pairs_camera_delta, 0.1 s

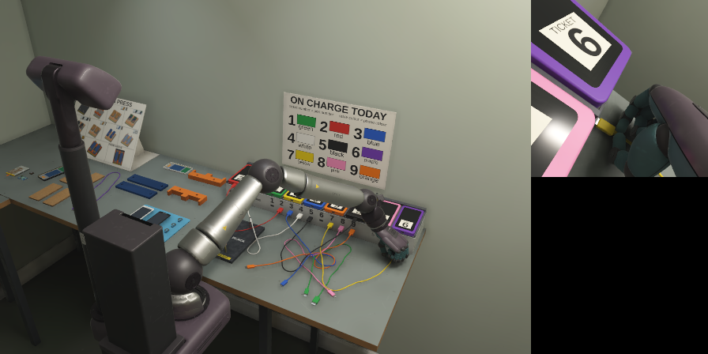R 418 274 1510, 0 87 50, 89 23 -39, 0, tips 18 39 106, 19 53 108, 7 44 71, -10 40 63, -22 39 57. Base. Camera 1802, 0 -87 -49

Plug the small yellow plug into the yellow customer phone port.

position x=-4 y=-36 z=-18 rotation rx=+0.0 ry=+0.0 rz=-0.1 thumb thumb_x=+1 thumb_y=+3 thumb_z=-2 index index_x=+1 index_y=-3 index_z=-2 middle middle_x=+0 middle_y=+0 middle_z=+0 ring ring_x=+0 ring_y=+0 ring_z=+0 little little_x=+1 little_y=+0 little_z=+0 | base forward=+0 left=+0 turn_left=+0.0
